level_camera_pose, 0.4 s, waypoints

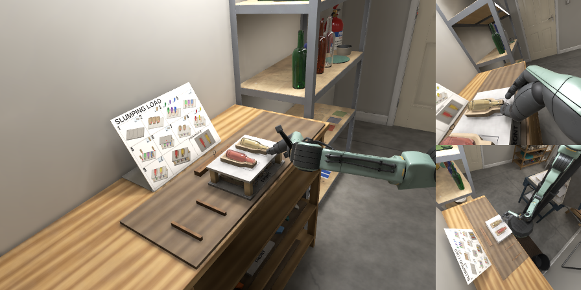R 143 576 934, -58 55 59, 70 -2 71, 7, tips 20 38 149, 21 76 150, 8 52 89, -13 48 79. Base. Camera 697, -5 50 86, 100 10 0
R536644483442555559570498571007t500500500i500500500m500500500r500500500 B500500500

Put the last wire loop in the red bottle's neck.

R530635487440570539553498585006i500499500m499500500r500500501
